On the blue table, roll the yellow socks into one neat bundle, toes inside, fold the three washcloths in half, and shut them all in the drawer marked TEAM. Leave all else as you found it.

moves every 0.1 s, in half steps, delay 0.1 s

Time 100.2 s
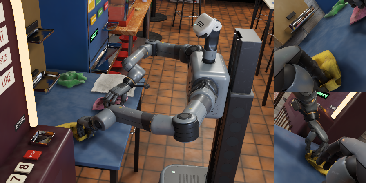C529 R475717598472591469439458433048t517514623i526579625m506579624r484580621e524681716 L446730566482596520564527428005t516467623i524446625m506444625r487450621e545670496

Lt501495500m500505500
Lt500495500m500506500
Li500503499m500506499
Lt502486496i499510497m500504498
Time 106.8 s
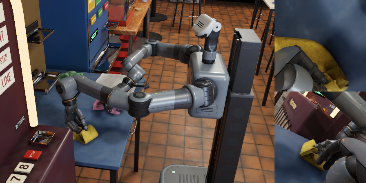C529 R474717599471591470437458435048t517514623i526579625m506579624r484580621e525681717 L443724567567561458552421467000t514462623i524450625m506448625r487453621e503674540

R491500518500514500500 L496506503498496498500
R489498520500516500500 L494506503497496496500
R487498522500518500500 L494506503
R487500522500518500500 L494508503498498498500
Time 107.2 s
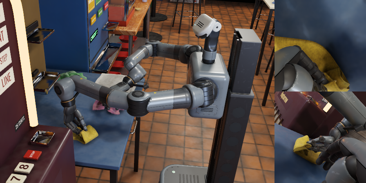C529 R472717603468591472431458442048t517514623i526579625m506579624r484580621e525682718 L442725568569560459551420469000t514462623i524450625m506448625r487453621e502674543

R491500520500516500500 L494506501498496498500
R491500518500514500500 L494506503
R492500513500510500500 L496504503500498498500
R495500509500506500500 L498502500
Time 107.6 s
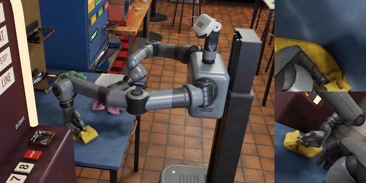C529 R470717608465591477423458451048t517514623i526579625m506579624r484580621e526683719 L441727568571558460550419471000t514462623i524450625m506448625r487453621e501675547

L498502500
R500500502
hold
R500500500500502500500
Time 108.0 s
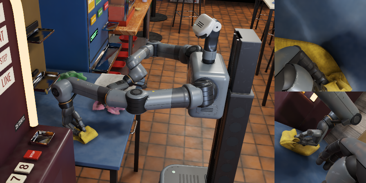C529 R469717609465591477423458453048t517514623i526579625m506579624r484580621e526683719 L441728568571558460550418472000t514462623i524450625m506448625r487453621e501675548

hold
hold
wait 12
Lt502489495
Lt496517500
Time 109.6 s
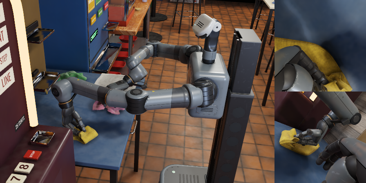C529 R469717609464591478422458453048t517514623i526579625m506579624r484580621e526683719 L441728568571558460550418472000t514462623i524450625m506448625r487453621e501675548

Lt496517501
Lt497517499
Lt499508499
hold
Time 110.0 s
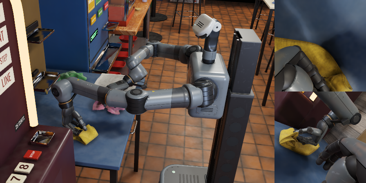C529 R469717609464591478422458453048t517514623i526579625m506579624r484580621e526683719 L441728568571558460550418472000t510480624i522469616m506459620r487453621e501675548

Lt500501499
hold
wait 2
L496498503
L491498506
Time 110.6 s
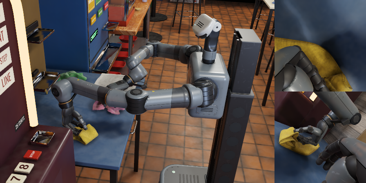C529 R469717609464591478422458453048t517514623i526579625m506579624r484580621e526683719 L441728568571558460550418472002t510484622i522471614m506460619r487453621e501675548

L485498508
L482496511
L480494511500500502500
L480490511501500504500
